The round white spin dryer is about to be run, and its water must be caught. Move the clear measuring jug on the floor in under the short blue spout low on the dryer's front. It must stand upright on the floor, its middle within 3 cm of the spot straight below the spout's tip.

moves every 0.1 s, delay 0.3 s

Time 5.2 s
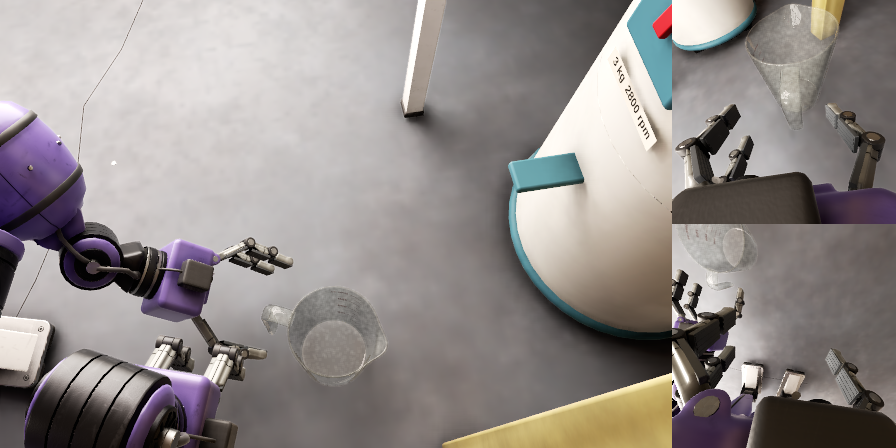C567 R464656257500600500484500401128e434600178 L475704301581557485481501402115e389603350

L501500499499501500460
L500500500500500500478
L500500500500500500460
L500500500500500500460
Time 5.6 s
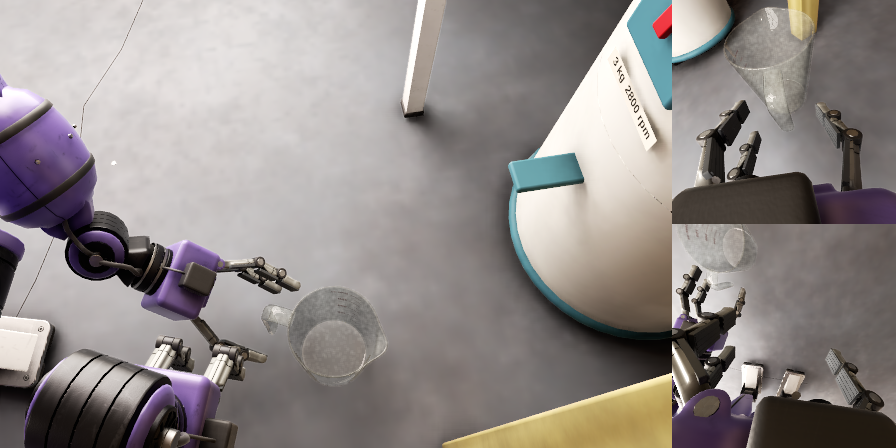C567 R464656257500600500484500401128e434600178 L475704299578558477471500404075e392603352

L500500500500500500460
L500500500
L500500500500500500460
L500500500500500500465
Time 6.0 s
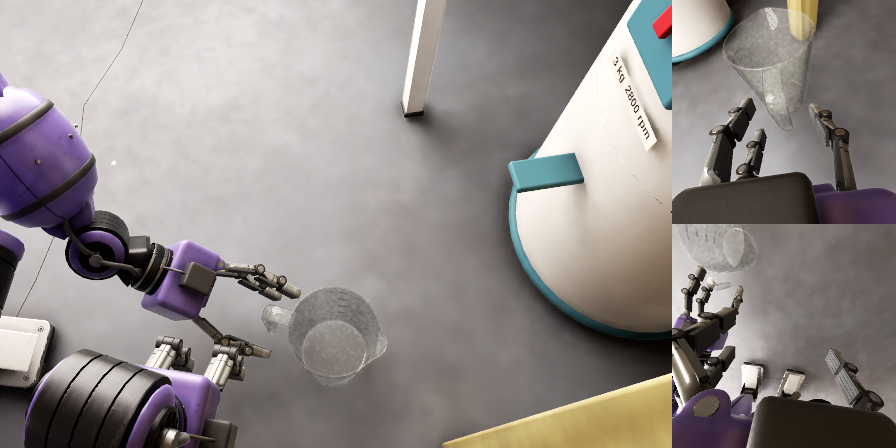C567 R464656257500600500484500401128e434600178 L475704299578558477471500404074e392603352

hold
hold
hold
hold
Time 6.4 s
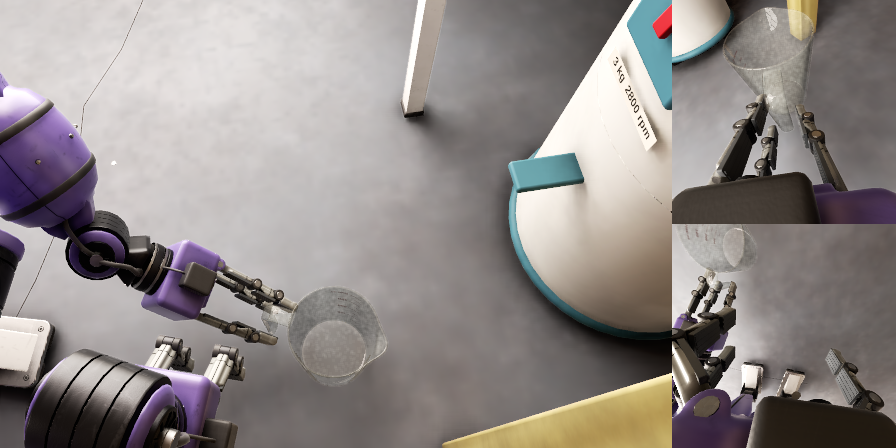C567 R464656257500600500484500401128e434600178 L475704299578558477471500404035e392603352

L500499500
L501494501
L502489501
L503487502
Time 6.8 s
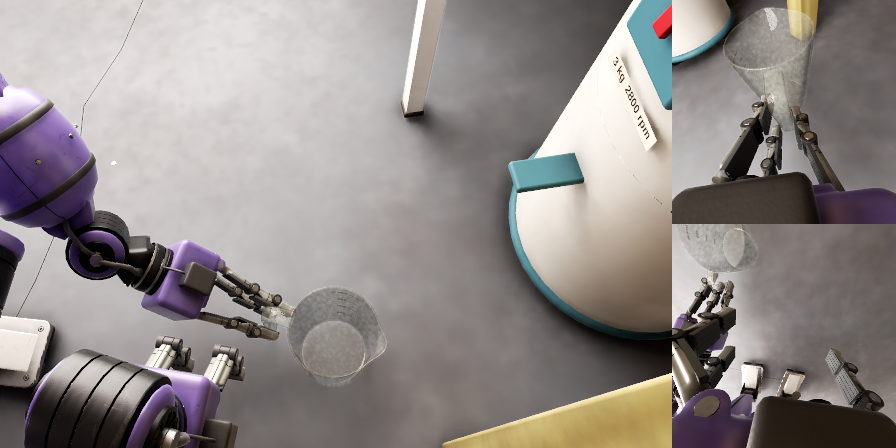C567 R464656257500600500484500401128e434600178 L475704299578558477471500404021e392603352

L504489502
L504493501
hold
L500498500
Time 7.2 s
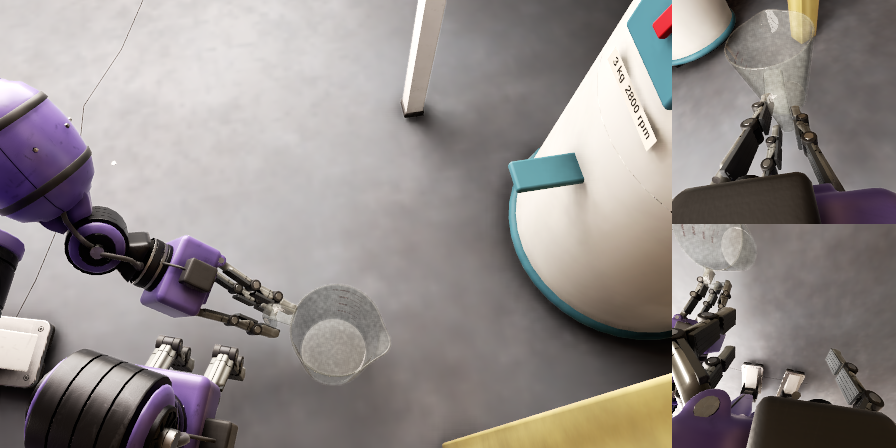C567 R464656257500600500484500401128e434600178 L476700300578558477471500404021e389601354

L500499500500500499500
hold
hold
L510499506500498499500
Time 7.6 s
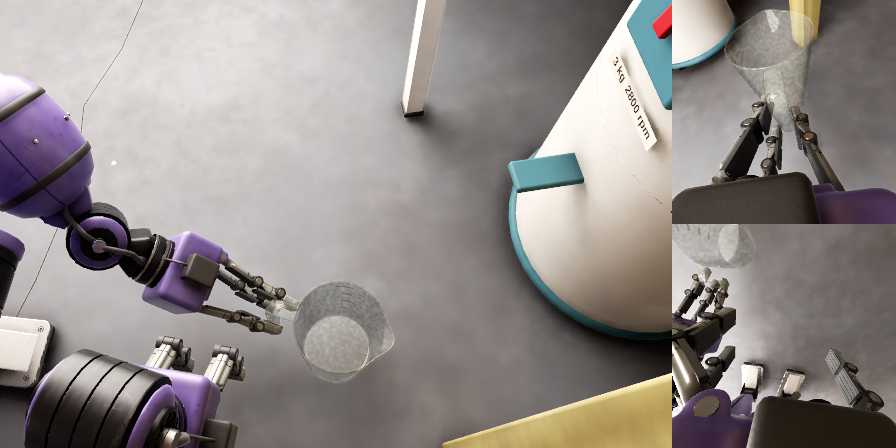C567 R464656257500600500484500401128e434600178 L477699300578558477471500404021e389601354

L521498512500495499500
L532498518499493500500
L538499522499492500500
L542499524500491499500
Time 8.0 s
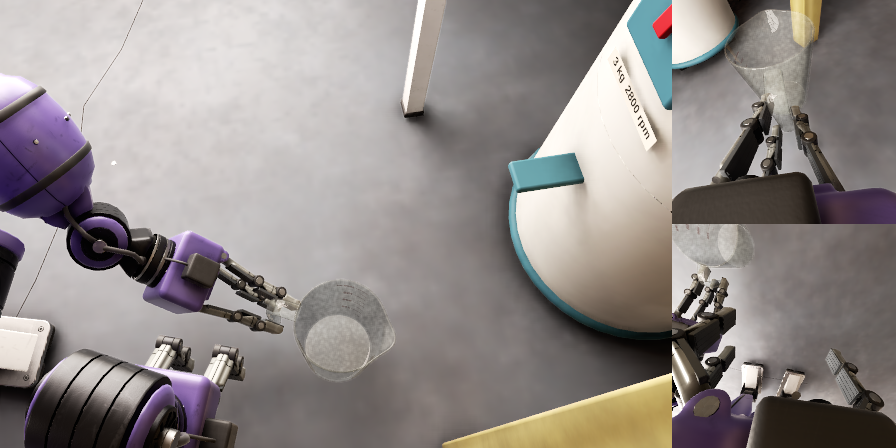C567 R464656257500600500484500401128e434600178 L480699302579557479473501404021e390601354

L543498524500491499500
L542499525500491499500
L542499525500490499500
L541500524500490500500
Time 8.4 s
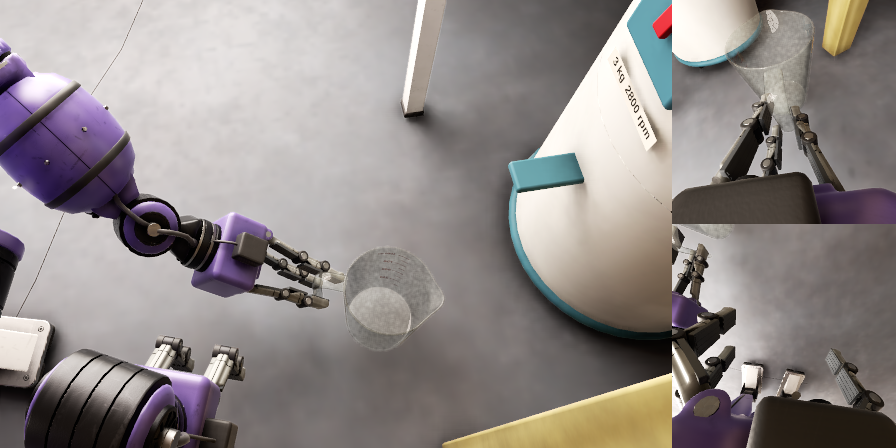C567 R464656257500600500484500401128e434600178 L495699310581557487484500401021e396604352

L541501523500491500500e532504494
L536503521500492499500
L529504517500493499500
L518508510500495500500
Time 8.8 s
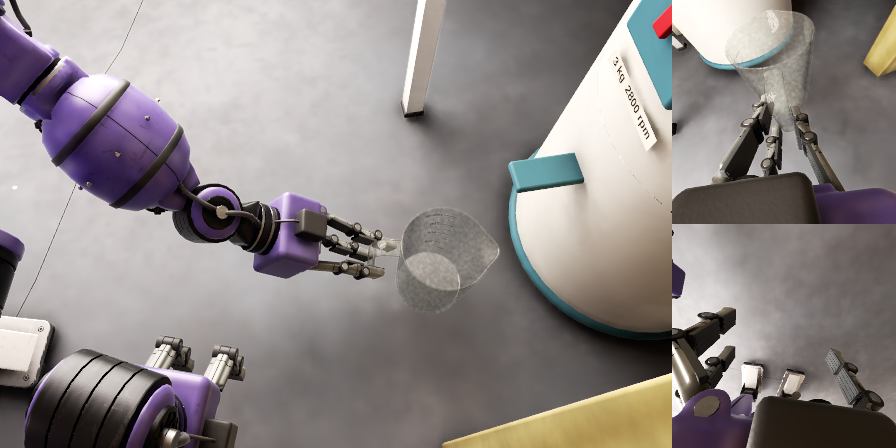C567 R464656257500600500484500401128e434600178 L516699322582557500500499400021e411607349

L510510505500497500500
L503509502
L500506500
hold
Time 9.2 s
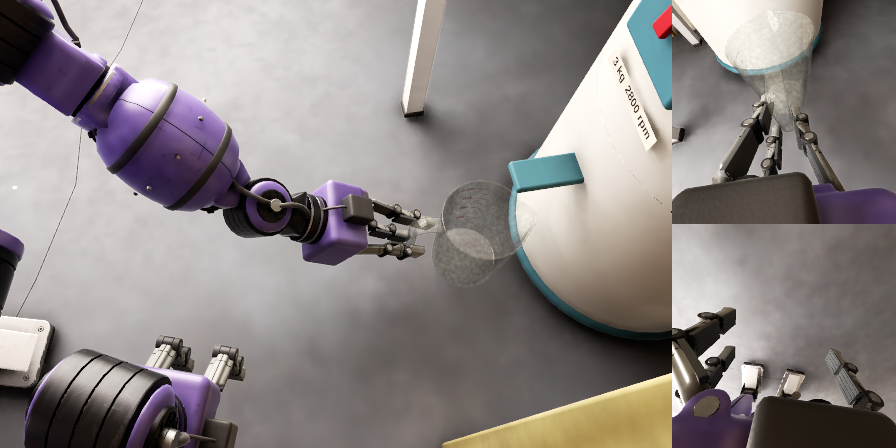C567 R464656257500600500484500401128e434600178 L527702329582557507509499400021e420608344

hold
hold
L500501500500500501539
hold
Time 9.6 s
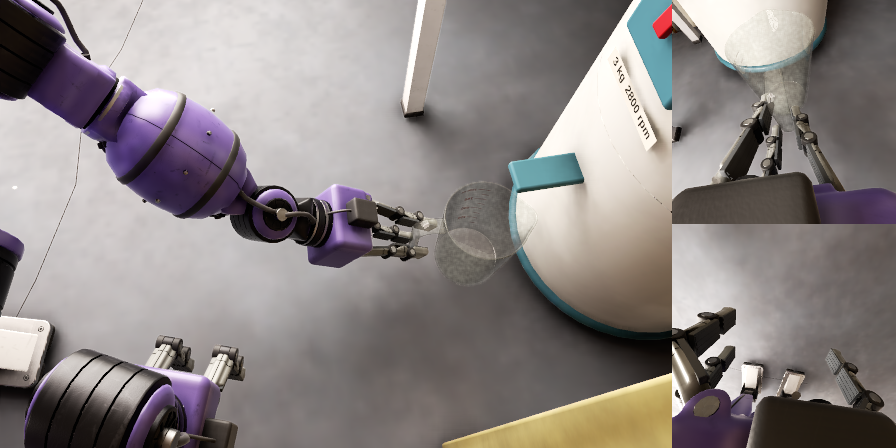C567 R464656257500600500484500401128e434600178 L527704329582557508510500400021e420609342

hold
hold
hold
hold
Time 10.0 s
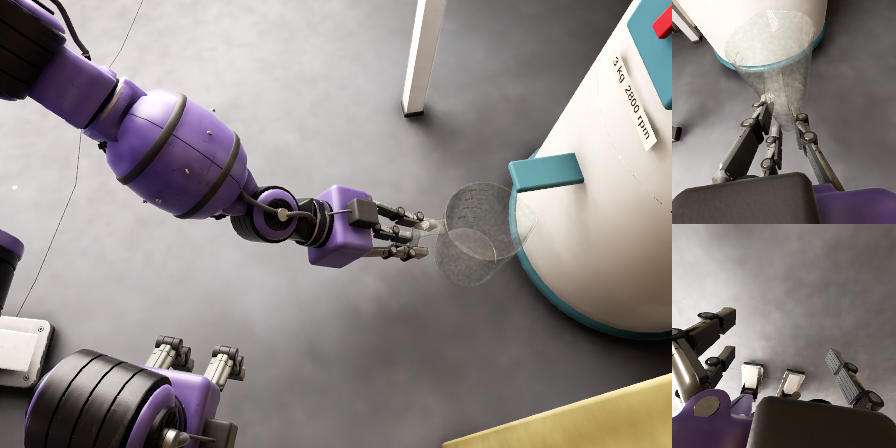C567 R464656257500600500484500401128e434600178 L527704329582557508510500400021e420609342

hold
hold
L496497500500500500540
L489491499500500500540
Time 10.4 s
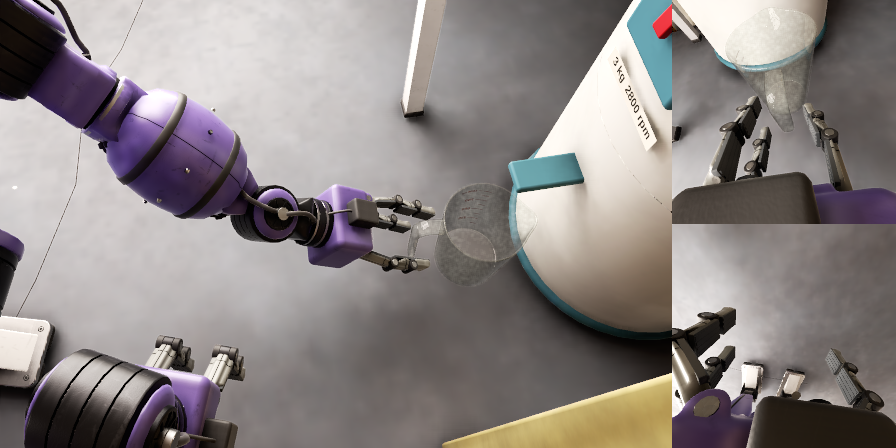C567 R464656257500600500484500401128e434600178 L527704329582557508510500400060e420609342

L481485497500500500540
L476480495500499499540
L474478494500500499540e472492518
L474476492500500500540e474490520
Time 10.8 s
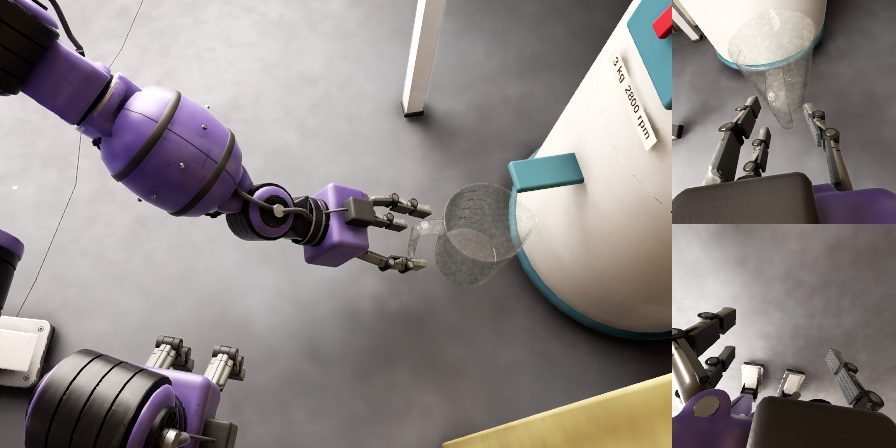C567 R464656257500600500484500401128e434600178 L525702329581558508510500400060e417608344

L478477492500500500527
L483481493
L490487496
hold
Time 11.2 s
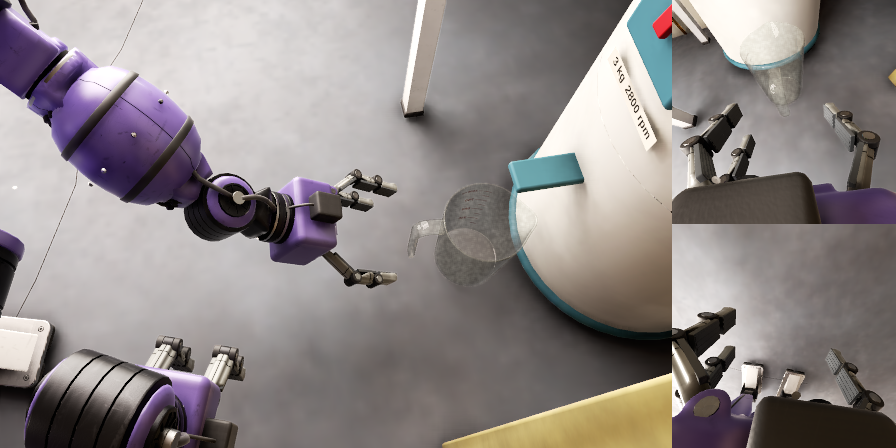C567 R464656257500600500484500401128e434600178 L514693326581558508511500401120e406605352

hold
hold
hold
hold
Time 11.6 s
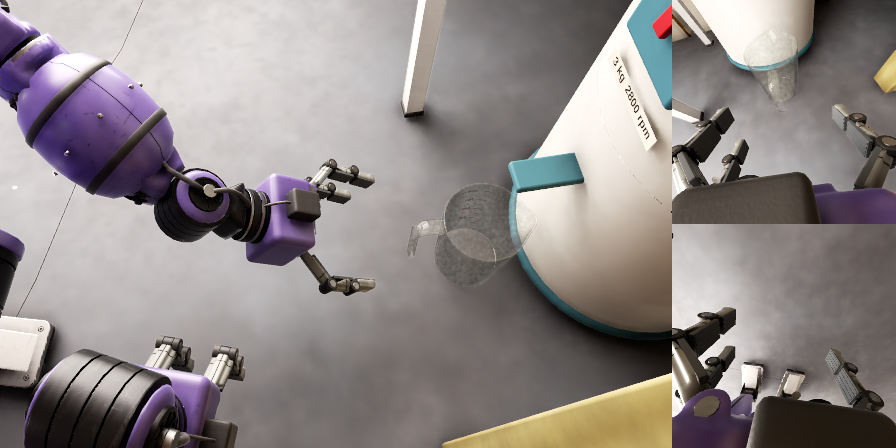C567 R464656257500600500484500401128e434600178 L509687324581558508510500401128e400603355

hold
hold
hold
hold
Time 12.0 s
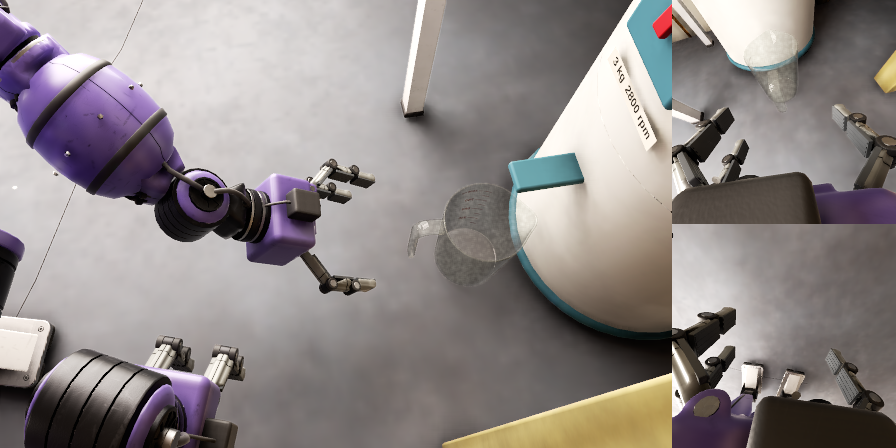C567 R464656257500600500484500401128e434600178 L509687324582557508510500401128e400603355

hold
hold
hold
hold
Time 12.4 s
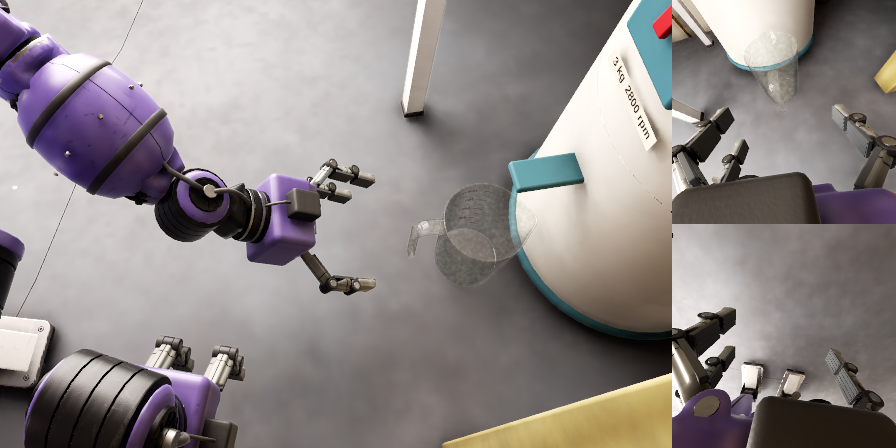C567 R464656257500600500484500401128e434600178 L509687324582557508510500401128e400603355

done
